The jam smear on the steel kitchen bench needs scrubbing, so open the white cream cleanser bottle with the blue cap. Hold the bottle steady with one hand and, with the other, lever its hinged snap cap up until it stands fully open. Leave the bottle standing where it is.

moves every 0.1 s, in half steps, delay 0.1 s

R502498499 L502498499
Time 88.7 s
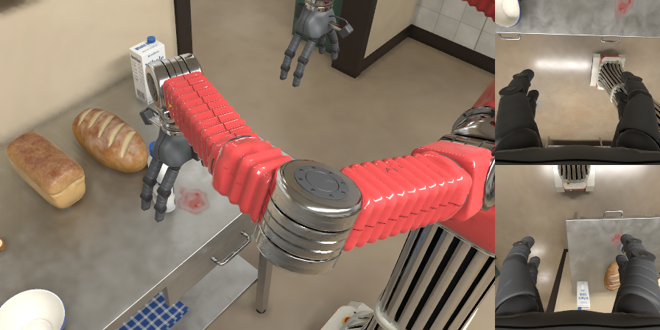C546 R543673501500600500433500426126t518426647i518574647m482574647r482426647e614624541 L477676406500600500567500574126t518574647i518426647m482426647r482574647e520610337

R502500499 L502500499
R502504499e498520501 L502504499e501504502
R502512499e496536500 L502512499e503510501
R501522497e496546500 L502522499e503518501
R499528498e496550500 L500530500e501524502
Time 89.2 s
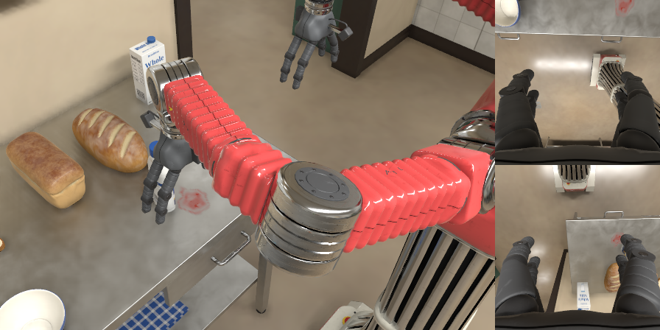C546 R543675501500600500433500426126t518426647i518574647m482574647r482426647e613628541 L477679406500600500567500574126t518574647i518426647m482426647r482574647e520611337

R502536499e496556502 L501536497e501530502
R502544499e496560502 L501542497e501536502
R502550499e496564502 L502548499e501540502
R502550499e496564502 L502548499e499542503
R502544499e496558502 L502544499e500542500
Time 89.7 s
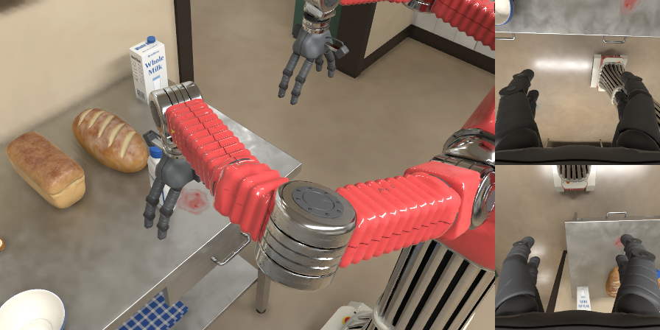C546 R543687501500600500433500426126t518426647i518574647m482574647r482426647e612643541 L477691406500600500567500574126t518574647i518426647m482426647r482574647e521619338

R502538499e496552500 L502538499e500542500
R501540497e496554500 L502542499e500542500
R502542499e496554502 L502542499e498542501
R500540500e496550502 L500540500e498540501
R500536500e496546502 L500536500e500538500
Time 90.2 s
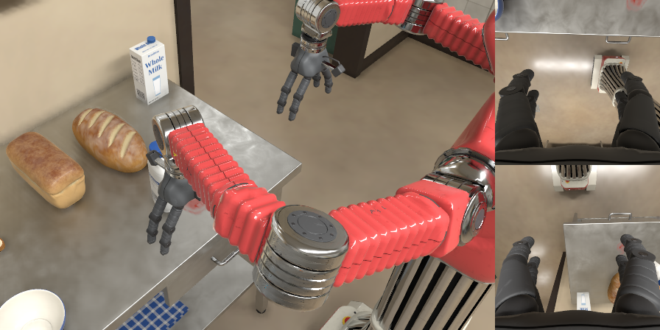C546 R543699501500600500433500426126t518426647i518574647m482574647r482426647e611658542 L477702407500600500567500574126t518574647i518426647m482426647r482574647e520630338

R502536499e496548502 L501536497e500540500
R504538498e496548502 L501536497e500542500
R502540499e496552502 L502540499e500544500
R500544500e496556502 L502544499e498546501
R499542498e496552502 L502542499e498544501
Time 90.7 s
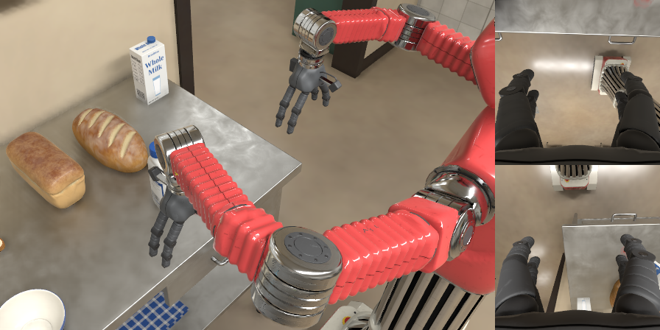C546 R543710501500600500433500426126t518426647i518574647m482574647r482426647e611671542 L477713406500600500567500574126t518574647i518426647m482426647r482574647e520641338

R501540497e495550503 L502538499e498544501
R504538498e495552503 L502538499e498546501
R502544499e495556503 L502544499e497548499
R500540500e495552503 L502542499e497544499
R502538499e495548503 L502538499e498542501
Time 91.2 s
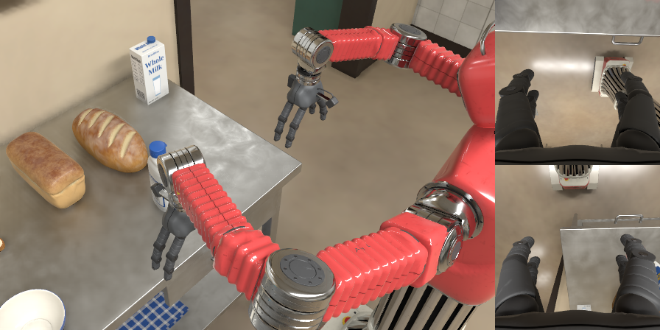C546 R542722501500600500433500426126t518426647i518574647m482574647r482426647e609685543 L477725407500600500567500574126t518574647i518426647m482426647r482574647e520653338

R502538499e495550503 L501538497e498546501
R502542499e495554503 L501542497e496548500
R501538497e495548503 L500538500e496544500
R501536497e495544503 L500536500e496540502
R502532499e495542503 L502532499e498540501
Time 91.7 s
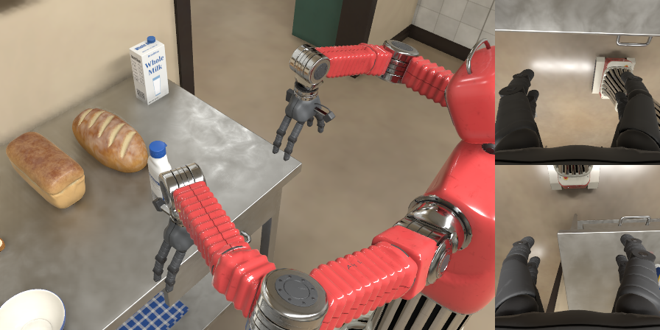C546 R542733501500600500433500426126t518426647i518574647m482574647r482426647e608698543 L477736407500600500567500574126t518574647i518426647m482426647r482574647e519665337

R502534499e495544503 L502534499e497542499
R500534500e495544503 L502534499e497540499
R502534499e493544503 L502532499e498538501
R502534499e493548503 L502534499e497542499
R502534499e493548503 L501534497e497544499
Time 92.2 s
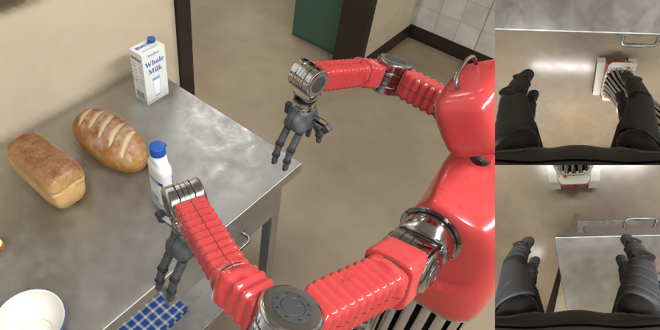C546 R543742501500600500433500426126t518426647i518574647m482574647r482426647e607709544 L477746407500600500567500574126t518574647i518426647m482426647r482574647e519675337

R501532497e493546503 L501534497e497544499
R501534497e491548504 L502534499e497544499
R502528499e490546503 L502528499e497544499
R502520499e490540503 L502520499e499538498
R502512499e494528501 L502512499e500524500
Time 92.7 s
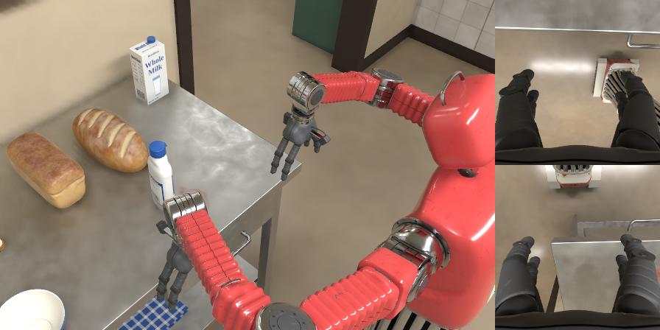C546 R543751501500600500433500426126t518426647i518574647m482574647r482426647e605722545 L477755407500600500567500574126t518574647i518426647m482426647r482574647e519687336

Re496516500 L502506499
L501500497
hold
R501500497
L502500499
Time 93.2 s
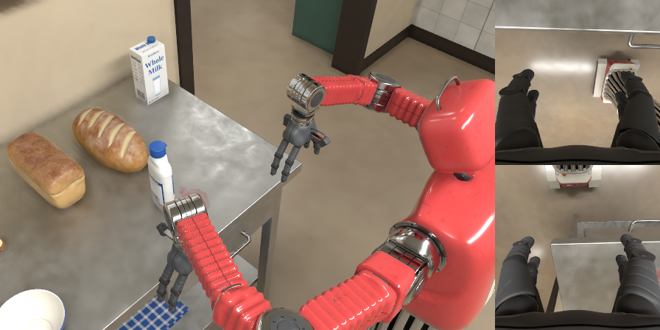C546 R543752501500600500433500426126t518426647i518574647m482574647r482426647e604726545 L477756406500600500567500574126t518574647i518426647m482426647r482574647e519691336

hold
R502498499
Le494520496
Le490534494
R500498500 L500498500t500498500i500502500m500502500r500498500e490536494
R496490500496502506500 L501496506504500505500t500495500i500505500m500505500r500495500
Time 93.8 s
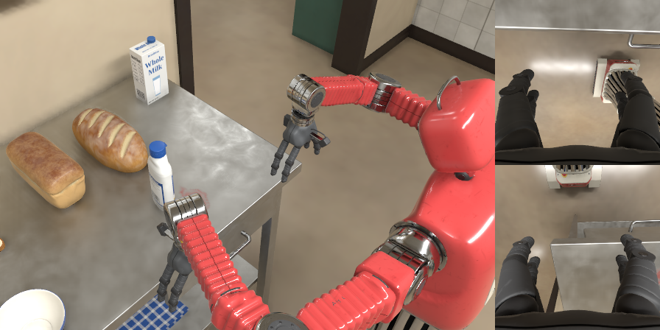C546 R543752501500600500433500426126t518426647i518574647m482574647r482426647e604726545 L477756406500600500567500574126t518574647i518426647m482426647r482574647e518694335

R487480502493502512500e512490512 L502494513508502507500t500492500i500508500m500508500r500492500
R479470501485504520500e524478522 L501490520515502513500t500490500i500510500m500510500r500490500
R470462503482506527500e531474527 L499486525519502517500t500490500i500510500m500510500r500490500
R467458505480508532500e533480527 L499486529520504519500t500492500i500511500m500511500r500489500
R466456503480506532500e528494522 L499486529520504519500t500494500i500511500m500511500r500489500
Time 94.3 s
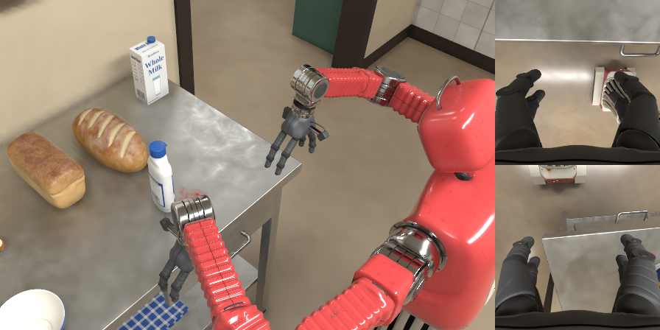C546 R538747501486599491432484429126t518426647i518574647m482574647r482426647e608722549 L476755411491599510568499573108t518562647i518438647m482438647r482562647e518703332

R465458501480506532500 L499486531522502518500t500495500i500511500m500511500r500489500
R464462499479506530500 L501488530522502518500t500494500i500511500m500511500r500489500
R462460500479506530500 L499486531520504519500t500493500i500504500m500504500r500496500
R461460503480508532500 L499486531520504519500t500492500i500504500m500504500r500496500
R461462501480508532500 L500486529520504519500t500492500i500504500m500504500r500496500
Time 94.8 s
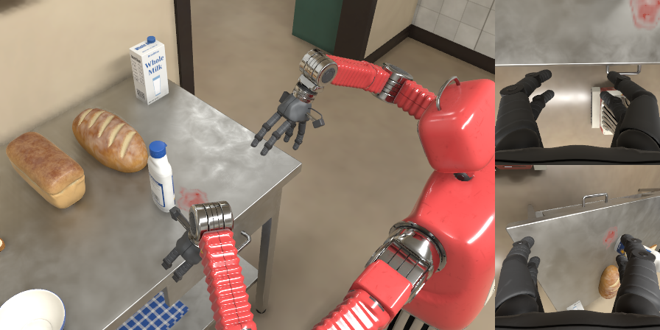C546 R527736501459587475437452439126t518426647i518574647m482574647r482426647e613724553 L475751420475593529571497571082t518552647i518453647m482453647r482547647e517724330

R460464499480506532500 L501486530522502518500t500499500i500508500m500508500r500492500
R457464498480506532500 L499486531522502518500t500488499i500525496m500525496r500475496
R458464500480508532500 L499486531520504519500t500501500i500500499m500500499r500500499
R459466497480508532500 L499486529520504519500t500499500i500494500m500494500r500506500
R458468496480506532500 L499486529520502519500t500502500
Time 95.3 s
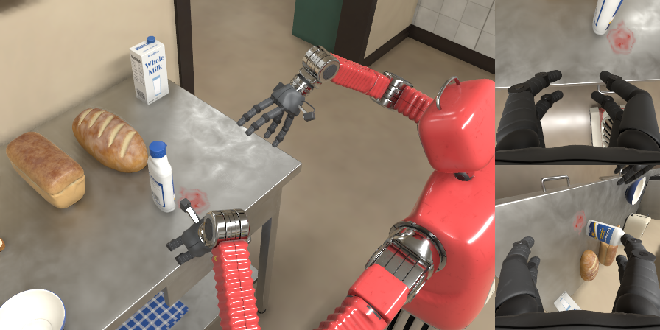C546 R515726501435566464451426454126t518426647i518574647m482574647r482426647e615731554 L475748429461580546573496568055t518540647i518469645m482469645r482531645e518740333

R455468495480506532500 L499486529522502518500
R455470495480506532500 L499488531523504520500
R455472495480508532500 L499490531521504521500
R455472495480508532500 L497488530520502519500
R453472494478506533500 L497490530522504518500t500501500
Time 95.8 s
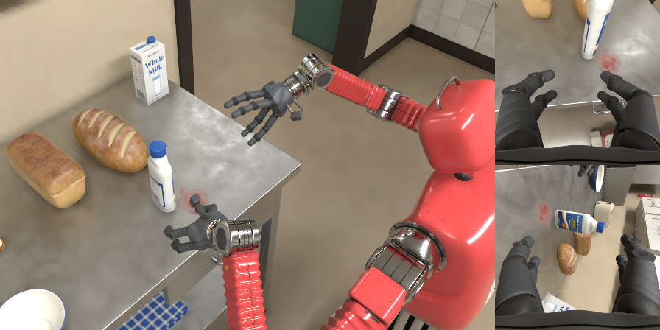C546 R503718500418538458472408472126t518426647i518574647m482574647r482426647e614742551 L473744437450562561576497565069t518542647i518458646m482458646r482542646e521753336

R452474492480506532500 L495490531522504518500
R453476489480508532500 L495492531521504521500
R453476489480508532500 L495490531521502521500
R451478490480508532500 L494492529522502518500
R450478488480508532500 L492494530522504518500
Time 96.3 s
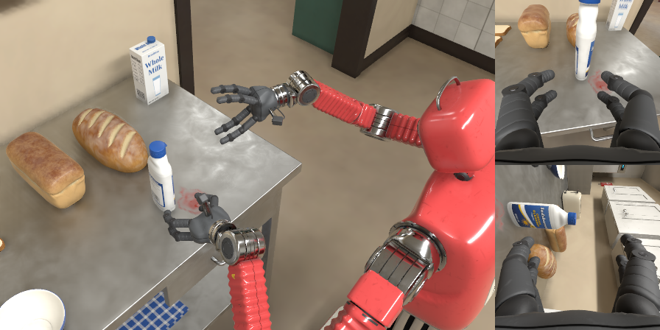C546 R489711498409505459498400491126t518426647i518574647m482574647r482426647e608753542 L472742446443540572578498563070t518543647i518457646m482457646r482542646e525766340

R452480488480506532500 L490496529522504518500
R454482487479506530500 L491496528520502519500
R464488490484506523500 L493496523516502515500
R479492492490504516500 L495498513511502510500
R492494497 L498496505
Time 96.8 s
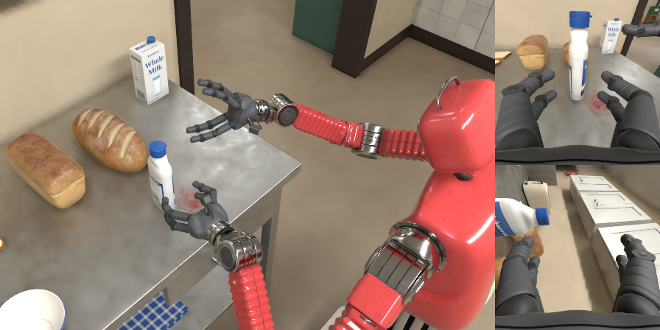C546 R477706495409475466524403508126t518426647i518574647m482574647r482426647e601760529 L469741454441517579580500560070t518543647i518457646m482457646r482543646e531778347

hold
R501496497
hold
hold
hold
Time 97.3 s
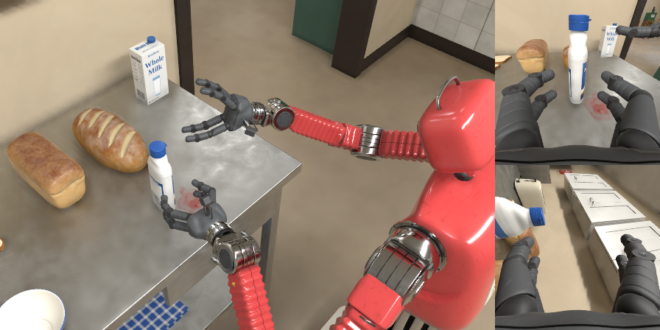C546 R475705495410471467527404510126t518426647i518574647m482574647r482426647e600759528 L468740455441514579580500560070t518543647i518457646m482457646r482543646e532779348

R502496499 L502496499
R504494498 L504494498
hold
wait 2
L492498511
L483500524e481496520
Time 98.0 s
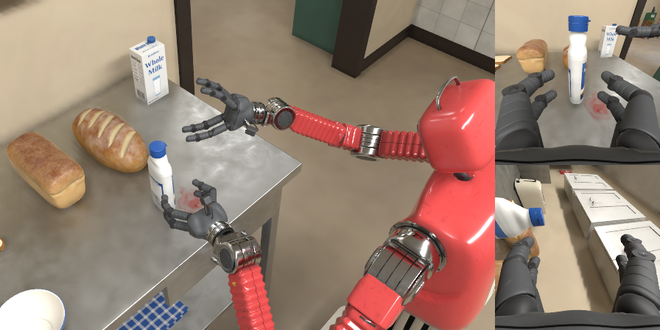C546 R476705495410471467527404510126t518426647i518574647m482574647r482426647e600760528 L469740455441514579580500560070t518543647i518457646m482457646r482543646e532779348

L470502543e472496538
L461504557
L456504561
L458504560t500498500i500502500m500502500r500498500
L469502546t500495500i500505500m500505500r500495500
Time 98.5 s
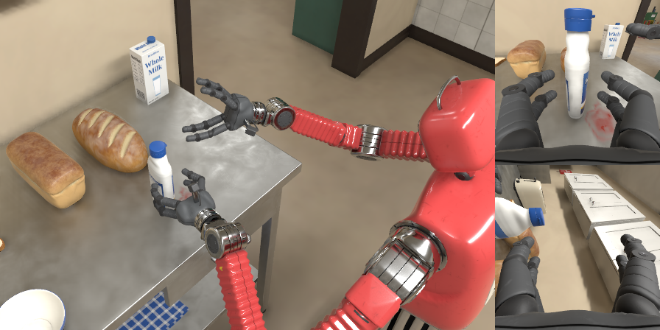C546 R476705495410471467527404510126t518426647i518574647m482574647r482426647e600759528 L460741467441514579580500560070t518543647i518457646m482457646r482543646e524779359

L482500527
L492498511t500495500i500505500m500505500r500495500
L499498503t500495500i500505500m500505500r500495500
Lt500495500i500505500m500505500r500495500
Lt500495500i500505500m500505500r500495500
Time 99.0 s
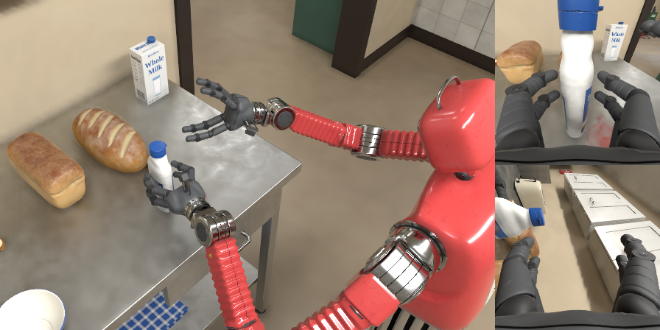C546 R476705495410471467527404510126t518426647i518574647m482574647r482426647e600759528 L455742474441514579580500560057t518537647i518463646m482463646r482537646e521779367

Lt500495500i500505500m500505500r500495500
Lt500495500i500505500m500505500r500495500
Lt500495500i500505500m500505500r500495500
Lt500495500i500499500m500499500r500495500
Lt500499500i500499500m500499500r500495500
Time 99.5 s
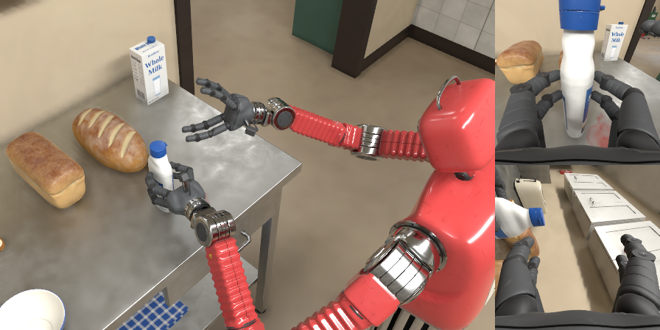C546 R476705495410471467527404510126t518426647i518574647m482574647r482426647e600759528 L455742474441514579580500560043t518529647i518470647m482469647r482529646e521780367

Lt500499500i500502500m500502500r500499500
Lt500490497i500518496m500517496r500487496
Lt500480493i500530490m500530490r500474490
Lt500474490i500537485m500537485r500464485
Lr500465485
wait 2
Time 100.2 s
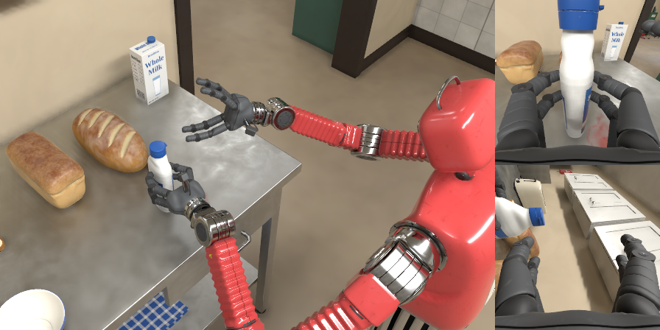C546 R476705495410471467527404510126t518426647i518574647m482574647r482426647e600759528 L455742474441514579580500560039t518526646i518471646m482471646r482526646e521780367

Re502498504
Re503492512
Re504486518
R497496495e500484513
R488494484e490484498
R475492476e478484482
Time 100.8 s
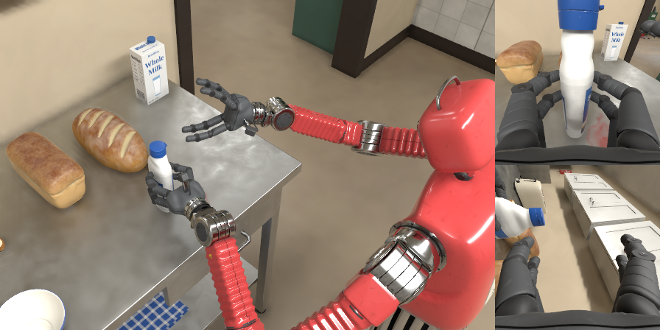C546 R475705495410471467527404510126t518426647i518574647m482574647r482426647e601757531 L455742474441514579580500560039t518526646i518471646m482471646r482526646e521780367

R463492469e470478474
R459494466e467474473
R464496471e471474476
R474492479500502500500e478478482
R484490485e485484487
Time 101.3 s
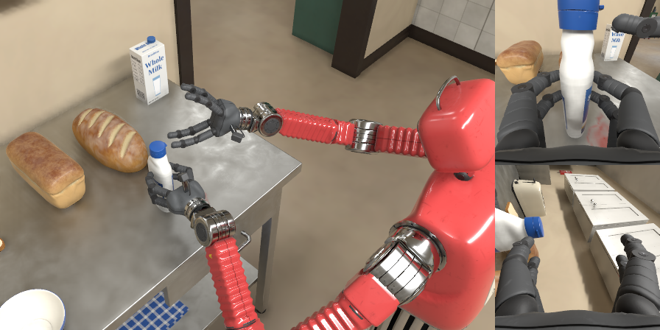C546 R466704488410471467527404510126t518426647i518574647m482574647r482426647e594751525 L455742474441514579580500560039t518526646i518471646m482471646r482526646e521780367

R491486491e489488492
R496482495e490490494
R499474498e493490495
R498470496e493490495
R499470494t500505502e492488493
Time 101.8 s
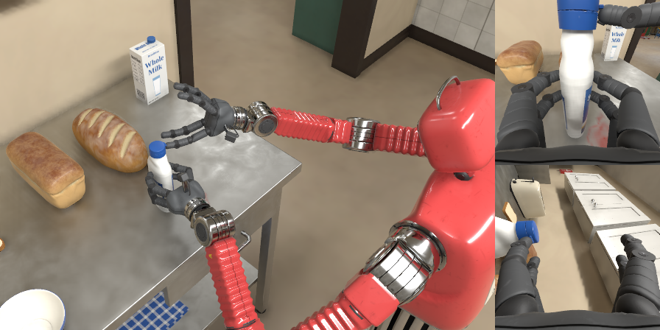C546 R463701486410472468527404510126t518422645i518574647m482574647r482426647e591747524 L455742474441514579580500560039t518526646i518471646m482471646r482526646e521780367

R496476491t500505502e491488491
R490476489t500507503e488482488
R482478482t500510504e481474484
R472482474t501511504e478462482
R462496467e474450479
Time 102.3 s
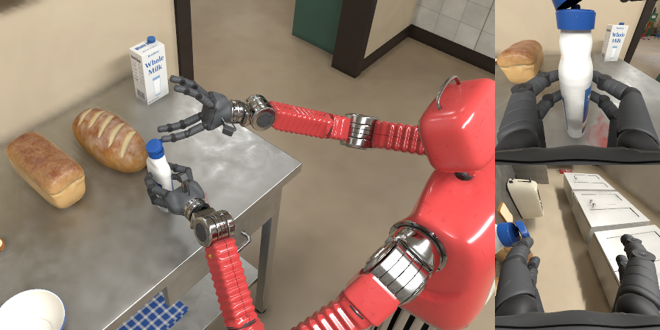C546 R461695484410472467527404509126t518429648i518574647m482574647r482426647e588742522 L455742474441514579580499560039t519525646i518470646m482471646r482525646e521780367

R460498468t500498499
R465500473t500496499e480434481
R469502477t500496499e482434480
R473502484e484446476
R482498486e487468477
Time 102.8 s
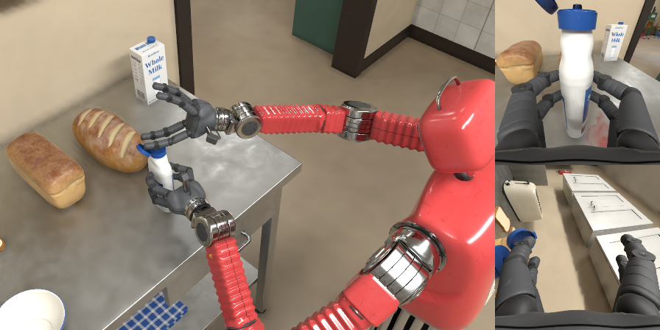C546 R452696477410471467527404510126t519427647i518574647m482574647r482426647e583727517 L455742474441514579580500560039t519525646i518471646m482471646r482525646e521780367

R492500493e491488486
R496498495e496496491
Rt500498499
hold
hold
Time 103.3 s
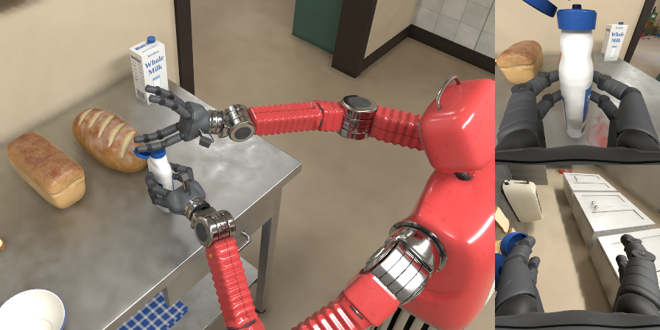C546 R449696475410471468527404510126t519428647i518574647m482574647r482426647e581723513 L455742474441514579580500560039t519525646i518470646m482471646r482525646e521780367

R509494505
R519488511t499497499 Lt500482494i500529490m500528491r500474491
R534482519 Lt500494498i500510498m500510498r500491498
R545482525500498500500t499500500 Lt500501500i500499500m500500501r500500501
R557482539t500501500 Lm500499500r500501500
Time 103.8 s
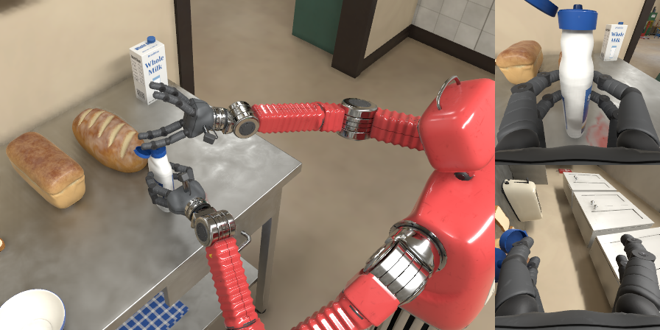C546 R452695477410471468527404510126t518425646i518574647m482574647r482426647e583729516 L455742474441514579580500560039t519526646i518470646m482471646r482526646e521780367

R570482549501500502500 Li500499500
R580486555 Lt500500499i500499500m500499499r500500499
R582490556 Lt500502500i500497500m500498500r500502500
R580492552 Lt500507500i500493500m500493500r500507500
R570492544 Lt500512500i500492500m500492500r500511500
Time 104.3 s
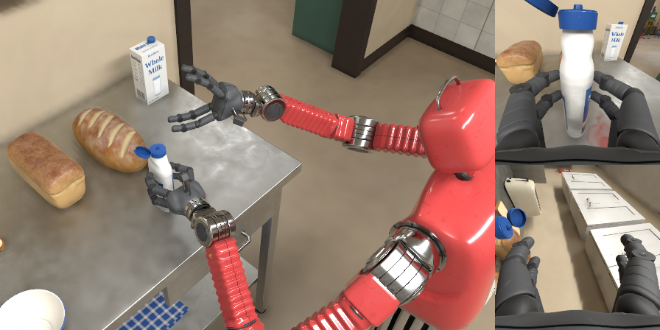C546 R470692491410471468527404509126t518426646i518574647m482574647r482426647e593749526 L455742474441514579580500560045t519529646i518468647m482468646r482529646e521780366

R557494535 L505496493t500504500i500498500m500498500r500504500
R539496521 L514494482t500503500i500498500m500497500r500504500
R522496509 L524490466t500503500i500495500m500495500r500505500
R509496500 L536484450t500508500i500492500m500491500r500508500e517492448
L545482441t500508500i500492500m500491500r500509500e523490436
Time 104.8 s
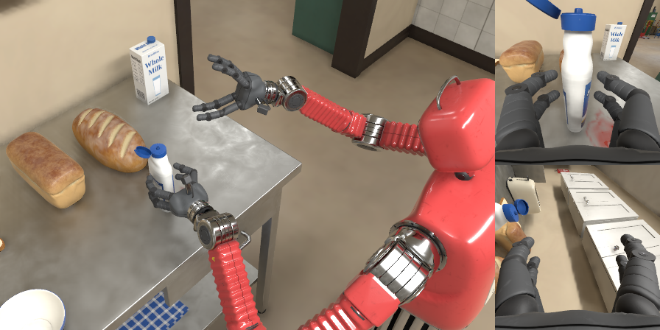C546 R483691500410471467527404510126t518426646i518574647m482574647r482426647e602754534 L457742470441514579580500560060t519538646i518461647m482461646r482537646e522780363

L548480439t500506500m500495500e527490436
L546478438i500498500m500499500
L544478439
L540480445
L530486461
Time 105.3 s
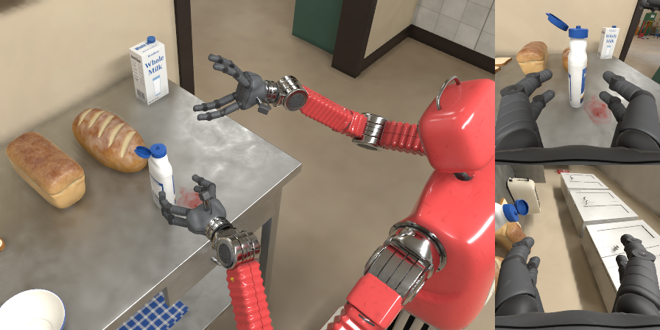C546 R483691500410471467527404510126t518426646i518574647m482574647r482426647e602754534 L469737454441514579580500560076t519546646i518454647m482454647r482546646e530777347

L516492479
L507496492
L503496496
hold
hold
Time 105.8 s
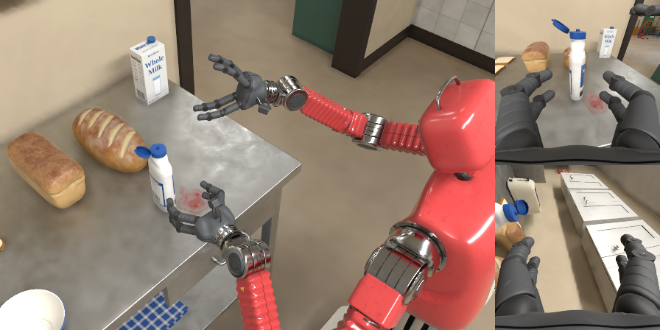C546 R483691500410471467527404510126t518426646i518574647m482574647r482426647e602754534 L474735449441514579580500560076t519546646i518454647m482454647r482546646e534777342

hold
hold
hold
hold
hold
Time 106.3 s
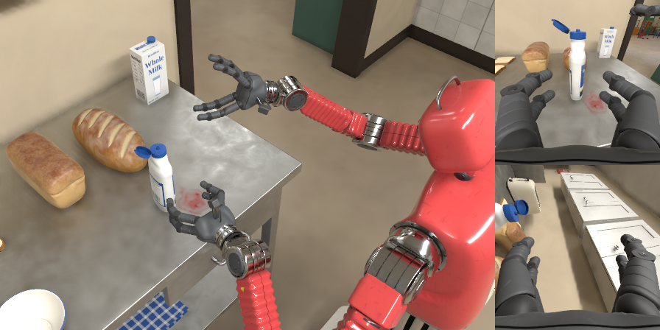C546 R483691500410471467527404510126t518426646i518574647m482574647r482426647e602754534 L474735449441514579580500560076t519546646i518454647m482454647r482546646e534777342

hold
hold
hold
hold
hold
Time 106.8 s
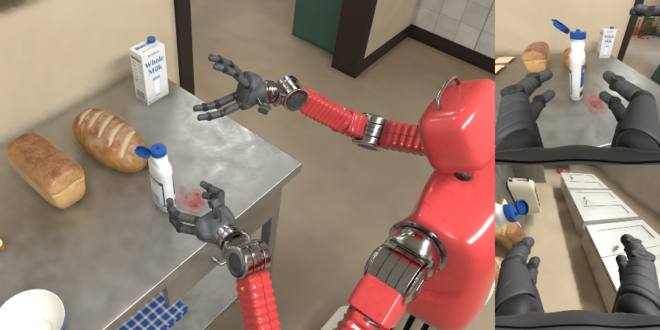C546 R483691500410471467527404510126t518426646i518574647m482574647r482426647e602754534 L474735449441514579580500560076t519546646i518454647m482454647r482546646e534777342

hold
hold
hold
